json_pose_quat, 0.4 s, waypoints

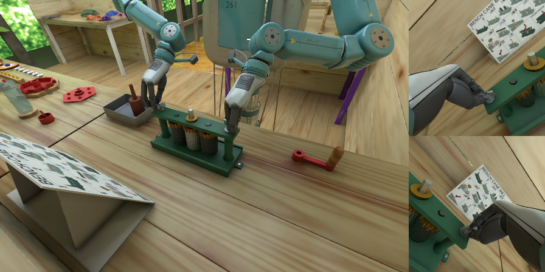R 512 -135 154, 24 -8 -97, 97 2 24, 0, tips 14 38 124, 23 54 126, 4 49 124. L 513 143 156, 11 -6 -99, -99 -1 -11, 0, tips 14 -35 125, 21 -50 126, 4 -51 124. Base. Camera 904 312 484, -64 -42 -64, -51 86 -7
{"right": {"position": [0.512, -0.135, 0.154], "rotation": [0.117, 0.697, 0.705, 0.056], "gripper": 0.000, "thumb": [0.014, 0.038, 0.124], "index": [0.023, 0.054, 0.126], "middle": [0.004, 0.049, 0.124]}, "left": {"position": [0.513, 0.143, 0.156], "rotation": [0.018, -0.709, 0.702, -0.061], "gripper": 0.000, "thumb": [0.014, -0.035, 0.125], "index": [0.021, -0.050, 0.126], "middle": [0.004, -0.051, 0.124]}, "base": [0.000, 0.000, 0.000]}

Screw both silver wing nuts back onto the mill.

{"right": {"position": [0.514, -0.134, 0.153], "rotation": [0.017, 0.705, 0.709, 0.006], "gripper": 0.025, "thumb": [0.015, 0.023, 0.124], "index": [0.023, 0.071, 0.125], "middle": [0.004, 0.067, 0.125]}, "left": {"position": [0.514, 0.144, 0.154], "rotation": [0.011, -0.710, 0.703, -0.039], "gripper": 0.029, "thumb": [0.015, -0.021, 0.124], "index": [0.022, -0.072, 0.125], "middle": [0.004, -0.067, 0.124]}}
